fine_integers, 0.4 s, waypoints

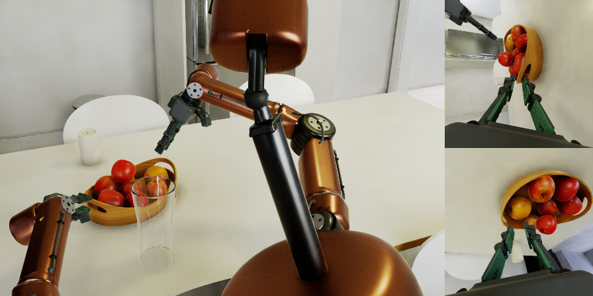R 755 -611 893, 50 7 -86, -3 100 6, 28. L 830 -283 843, 16 -93 -34, 11 36 -93, 21. Camera 4 773 1618, 34 -84 -43, -93 -37 0
75489,-61076,89284,-198,26154,926,2761,83028,-28344,84334,-18,24307,-16735,2104

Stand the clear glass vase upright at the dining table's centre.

70954,-52117,94458,-3643,24950,2365,7903,82350,-24023,87063,67,24437,-16668,2102
